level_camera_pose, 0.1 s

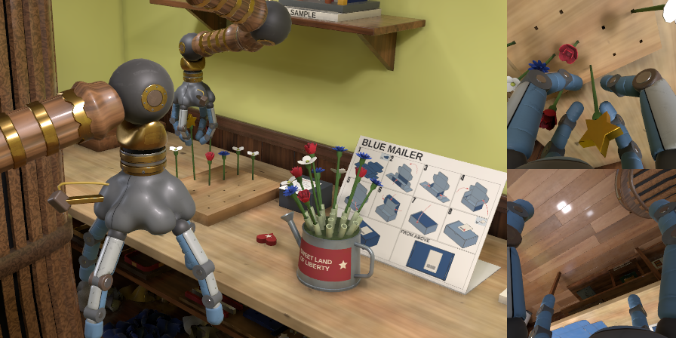R -137 489 856, 0 100 0, 49 0 87, 195, tips 0 -110 179, 109 0 179, 0 109 179, -109 0 179. L -173 643 2073, 0 100 -1, -41 -1 -91, 43, tips 0 31 178, 31 0 178, 0 -31 178, -31 0 178. Camera 816, 1 34 94, 100 -2 0
R466622464500600500549500587195t500500500i500500500m500500500r500500500 L457661768500600499459499409043t500500500i500500500m500500500r500500500

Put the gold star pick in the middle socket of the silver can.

L457664768500600499459500409022t500489501i490500501m500511501r511500501
